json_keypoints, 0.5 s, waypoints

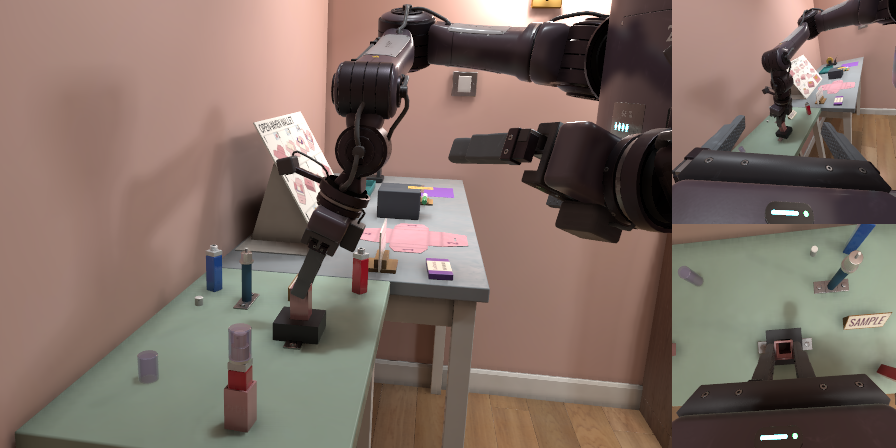R 499 -178 74, 36 -11 -93, -30 -95 0, 25. L 342 119 278, 29 -95 -13, -90 -22 -37, 110. Base. Camera 579 622 359, -15 -96 -24, -99 15 3
{"right": {"points": [456.1, -165.1, 185.4, 505.5, -156.9, 74.1, 492.2, -199.7, 74.1]}, "left": {"points": [307.6, 233.2, 293.8, 283.7, 104.9, 253.9, 400.8, 133.8, 302.4]}, "base": [0.0, 0.0, 0.000]}

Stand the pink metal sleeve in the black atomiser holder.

{"right": {"points": [454.1, -163.0, 180.4, 501.8, -168.2, 70.0, 495.8, -187.3, 70.1]}, "left": {"points": [307.5, 233.2, 293.8, 283.5, 104.9, 253.9, 400.6, 133.8, 302.4]}, "base": [-0.2, 0.0, 0.000]}
